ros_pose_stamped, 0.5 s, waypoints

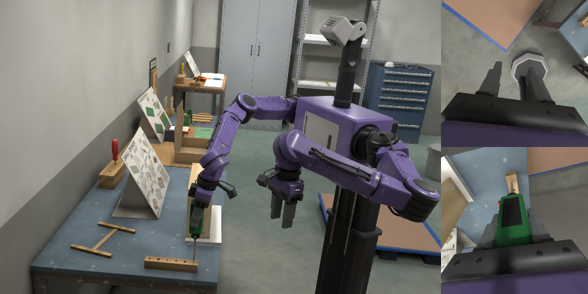R 607 39 196, 21 -10 -97, 45 89 1, 46. L 466 313 320, 1 1 -100, 4 -100 -1, 45. Base. Camera 1077 1171 878, -41 -85 -33, -91 41 7
right_pose: {position: {x: 0.6071, y: 0.0389, z: 0.1957}, orientation: {x: 0.232, y: 0.966, z: -0.025, w: 0.115}}
right_gripper: {position: 0.0462}
left_pose: {position: {x: 0.4663, y: 0.3125, z: 0.3200}, orientation: {x: -1.000, y: -0.019, z: -0.004, w: 0.003}}
left_gripper: {position: 0.0451}
base: {forward: 0.0000, left: 0.0000, turn_left: 0.000}

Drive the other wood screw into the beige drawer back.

right_pose: {position: {x: 0.6080, y: 0.0394, z: 0.1934}, orientation: {x: 0.232, y: 0.966, z: -0.025, w: 0.114}}
right_gripper: {position: 0.0361}
left_pose: {position: {x: 0.4672, y: 0.3127, z: 0.3196}, orientation: {x: -1.000, y: -0.019, z: -0.004, w: 0.003}}
